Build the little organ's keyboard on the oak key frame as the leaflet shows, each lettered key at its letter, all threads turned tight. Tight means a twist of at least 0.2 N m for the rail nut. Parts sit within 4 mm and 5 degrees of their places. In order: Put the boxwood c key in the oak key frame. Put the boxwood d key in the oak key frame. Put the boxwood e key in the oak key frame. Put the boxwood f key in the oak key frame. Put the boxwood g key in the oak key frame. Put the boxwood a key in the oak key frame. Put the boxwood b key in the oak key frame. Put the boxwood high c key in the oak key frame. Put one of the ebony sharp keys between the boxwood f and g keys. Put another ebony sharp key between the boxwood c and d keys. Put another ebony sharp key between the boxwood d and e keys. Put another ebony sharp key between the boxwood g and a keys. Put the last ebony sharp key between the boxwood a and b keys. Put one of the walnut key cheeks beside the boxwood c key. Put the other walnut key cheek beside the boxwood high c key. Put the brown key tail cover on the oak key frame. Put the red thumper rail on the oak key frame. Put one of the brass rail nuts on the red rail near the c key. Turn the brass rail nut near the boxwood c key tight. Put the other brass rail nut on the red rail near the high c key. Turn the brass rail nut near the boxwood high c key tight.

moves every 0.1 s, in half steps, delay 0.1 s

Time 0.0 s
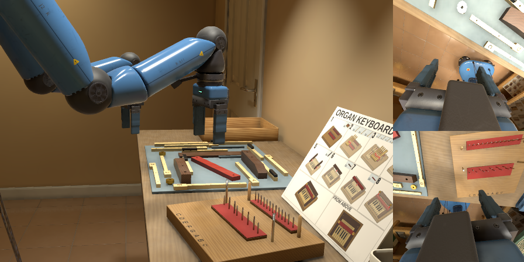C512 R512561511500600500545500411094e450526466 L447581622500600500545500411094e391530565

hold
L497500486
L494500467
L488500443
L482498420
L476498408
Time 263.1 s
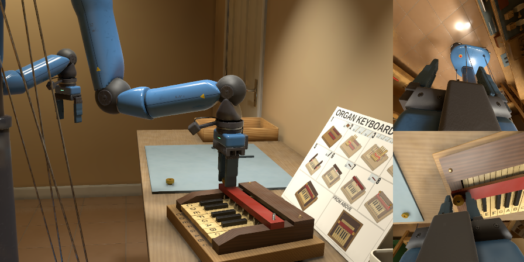C512 R524589509500600500540500408034e449538535 L383580656500600500582500443094e338539592

R498500499500390500500
R500500500500390500500
R500500500500390500500
R500498500500390500500
R500498500500392500500
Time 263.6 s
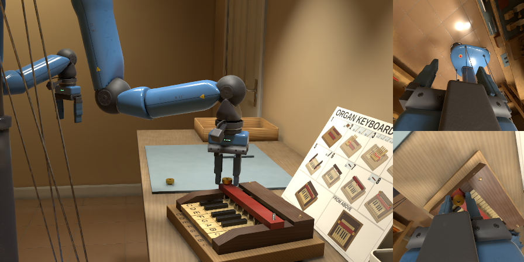C512 R524589509500600500599500490034e449538535 L383580656500600500582500443094e338539592

R500500500500392500500
R500500500500398500494
R500500500500438500500
R500500500500480500500
R500500500500496500494
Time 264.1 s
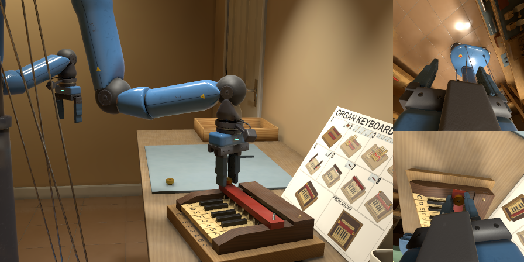C512 R524589509500600500576500565028e449538535 L383580656500600500582500443094e338539592

hold
R498498499500500500494
hold
hold
R500498500500508500500
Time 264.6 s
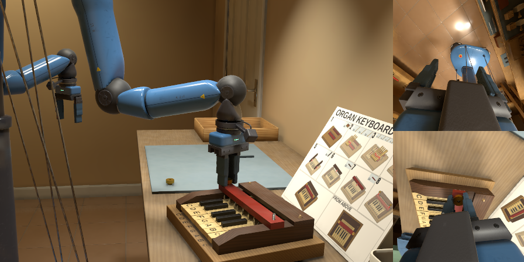C512 R525589509500600500576500565023e449538535 L383580656500600500582500443094e338539592

R500498500500546500500
R500498500500586500500
R500500500500602500500
R500500500500606500500
R500500500500606500500
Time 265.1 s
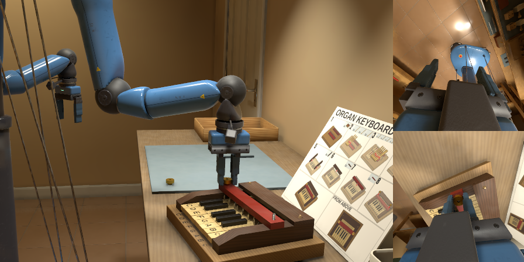C512 R524589509500600500600500506023e449538535 L383580656500600500582500443094e338539592

R500500500500606500500
R500500500500606500500
R500500500500606500500
R500500500500606500500
R500500500500606500500
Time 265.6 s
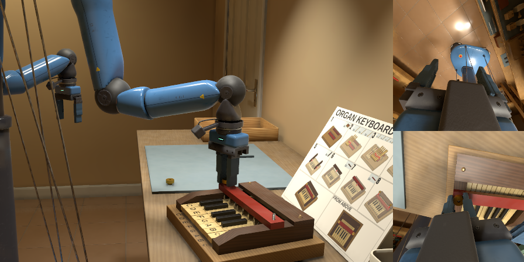C512 R524589509500600500557500418023e449538535 L383580656500600500582500443094e338539592

R500500500500606500500
R500500500500606500500
R500500500500606500500
R501500498500606500500
R501500498500606500500
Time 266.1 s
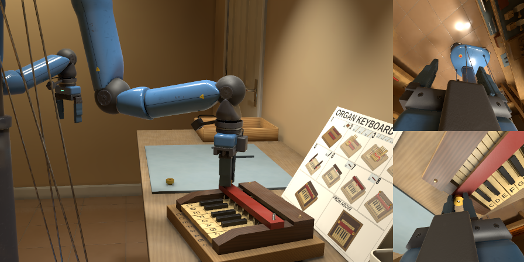C512 R524589510500600500459500409023e449538535 L383580656500600500582500443094e338539592

R501500498500600500500
R501500498500576500500
R501500498500550500500
R501500498500538500500
R498500499500536500500
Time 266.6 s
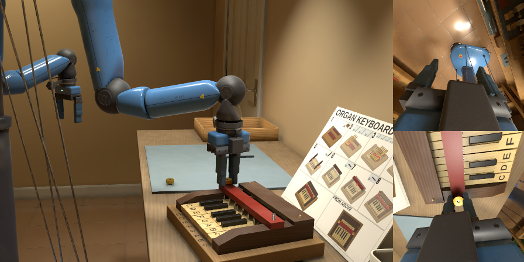C512 R524589510500600500409500458023e449538535 L383580656500600500582500443094e338539592

R498500499500536500500
R498500499500536500500
R498500499500536500500
R498500499500536500500
R500500500500536500500
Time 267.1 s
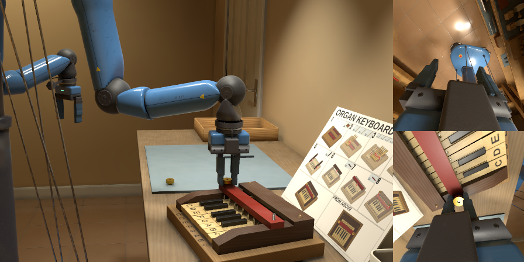C512 R524589509500600500401500490024e449538535 L383580656500600500582500443094e338539592

R500500500500536500500
R500500500500536500504
R500500500500538500500
R500500500500536500500
R500500500500532500500
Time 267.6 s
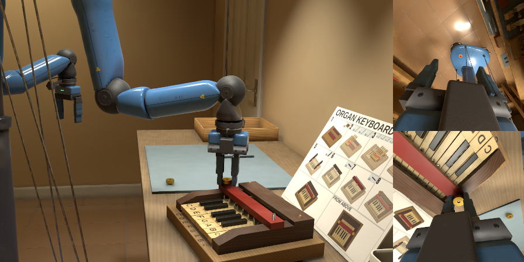C512 R524589509500600500403500523025e449538535 L383580656500600500582500443094e338539592

R500498500500520500500
R500498500500508500500
hold
hold
R500498500500514500500
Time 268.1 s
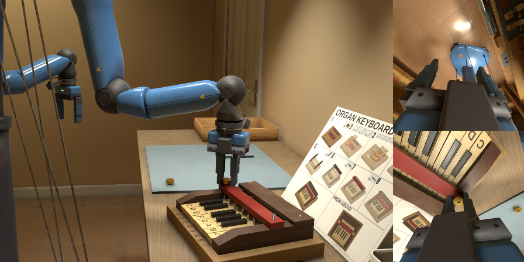C512 R524589509500600500406500535024e449538535 L383580656500600500582500443094e338539592

R500498500500530500500
R500500500500534500500
R500500500500532500500
R500500500500520500504
hold
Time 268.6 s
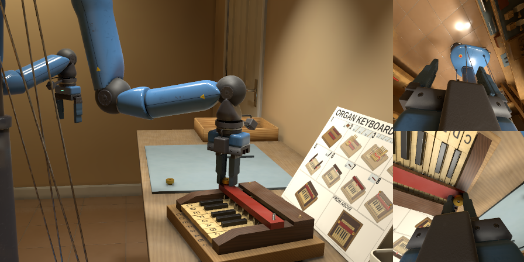C512 R524589510500600500418500557024e449538535 L383580656500600500582500443094e338539592

hold
hold
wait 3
R498500499500516500500
R498500499500530500500
R500500500500536500500
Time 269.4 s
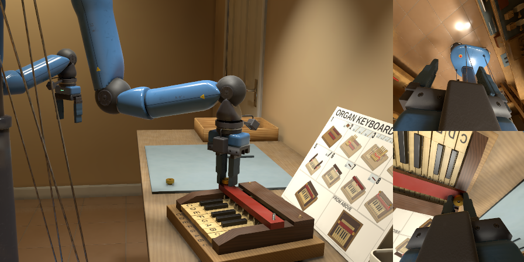C512 R524589509500600500423500564024e449538535 L383580656500600500582500443094e338539592

R500500500500534500500
R500500500500522500504
hold
hold
hold
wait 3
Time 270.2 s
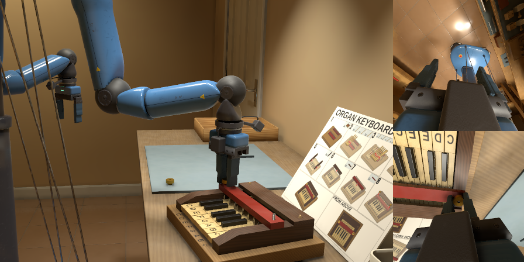C512 R524589509500600500436500577025e449538535 L383580656500600500582500443094e338539592

R500498500500502500511
hold
hold
R500500500
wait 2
R500486500
R497474505500496500500
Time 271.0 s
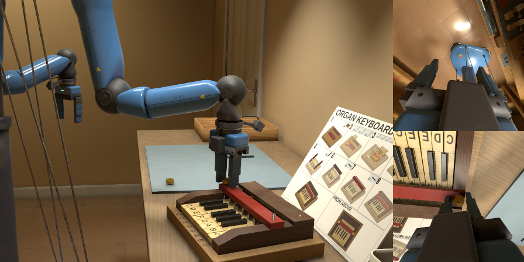C512 R524589509500600500437500578036e449538535 L383580656500600500582500443094e338539592

R490476525500484500500
R480484547500468500500
R474488567500444500500
R467492579500426500506
R469496581500420500500
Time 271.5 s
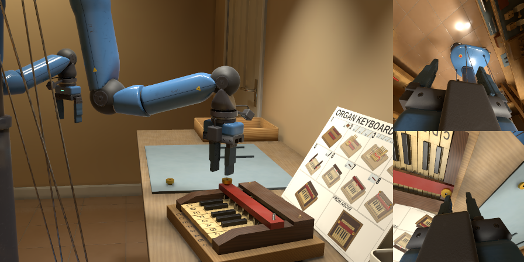C512 R520584521500600500415500553036e441539539 L383580656500600500582500443094e338539592

R473498578502416501500
R475500575502414501500
R476502571502416501500
R477502569502416501500
R477500569500416500500
